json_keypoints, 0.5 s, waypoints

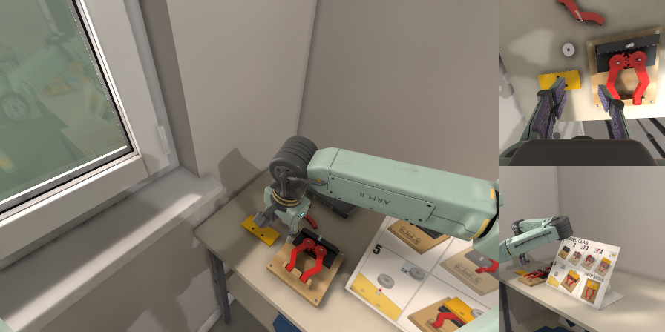R 575 131 84, 14 7 -99, -37 -92 -12, 56. Base. Camera 232 40 571, 68 36 -64, 47 -89 0
{"arm": {"points": [557.9, 123.1, 202.8, 589.1, 166.4, 88.8, 561.0, 96.0, 79.9]}, "base": [0.0, 0.0, 0.000]}

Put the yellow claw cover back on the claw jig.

{"arm": {"points": [548.2, 170.5, 191.9, 596.7, 255.4, 93.2, 570.1, 121.2, 63.9]}, "base": [-0.2, -0.1, 0.000]}
